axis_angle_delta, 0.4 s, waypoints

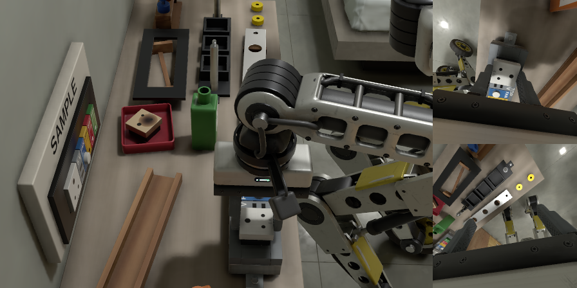R 396 78 265, 0 0 -100, 0 -100 0, 110. L 149 538 68, 0 0 -100, 90 44 0, 43. Base. Camera -1 932 627, 33 -62 -71, -88 -48 1

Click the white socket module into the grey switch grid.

right position: 0.0 -0.1 0.0; rotation: -0.43 -0.88 -0.19 0.1
left position: 0.0 0.0 -0.8; rotation: 0.24 -0.69 0.68 0.1; gripper: 3.3
base: 0.0 0.0 0.0
